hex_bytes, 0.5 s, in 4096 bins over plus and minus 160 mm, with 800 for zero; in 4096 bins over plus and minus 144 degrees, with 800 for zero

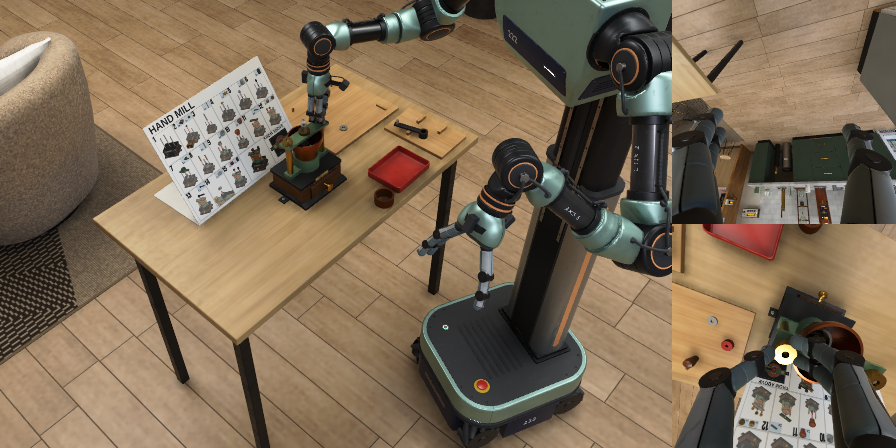R -66 1175 1513, 0 100 0, -32 0 -95, 16, tips 0 -18 145, 12 15 146, -12 17 146. L 189 971 786, -38 89 -24, 53 0 -85, 126, tips 0 75 145, 12 -74 147, -12 -74 147. Base. Camera 1382, -2 73 69, 100 2 0

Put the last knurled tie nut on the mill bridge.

806819804804803B69FD8800800800800800800800800800800800800800800800000800800800800800800800800800800800800
